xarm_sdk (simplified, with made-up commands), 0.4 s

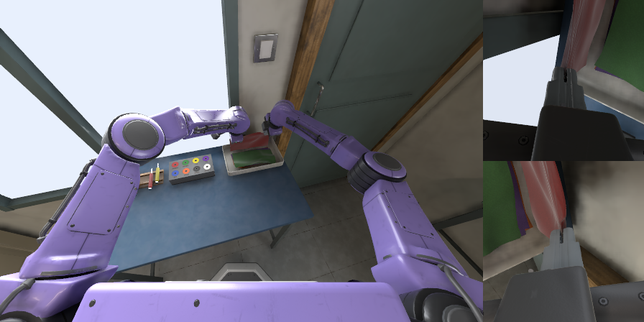R 728 -126 112, 47 12 -87, 85 21 49, 2. L 687 38 110, 47 12 -88, -85 -21 -48, 2. Base. Head 0 52. Camera 126 0 652, 62 0 -79, 0 -100 0
right.set_servo_cartesian([728.0, -126.2, 111.9, 150.7, 0.0, 104.1])
right.set_gripper_position(16)
left.set_servo_cartesian([687.2, 37.9, 110.3, -151.1, 0.1, -76.3])
left.set_gripper_position(17)
base.move(0.0, 0.0, 0.0)
head.move(0.0, 52.0)

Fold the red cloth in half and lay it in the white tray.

right.set_servo_cartesian([702.3, -133.3, 94.0, 146.9, 0.2, 104.0])
right.set_gripper_position(11)
left.set_servo_cartesian([661.7, 32.1, 93.0, -147.2, 0.1, -76.4])
left.set_gripper_position(7)
head.move(-0.2, 52.1)
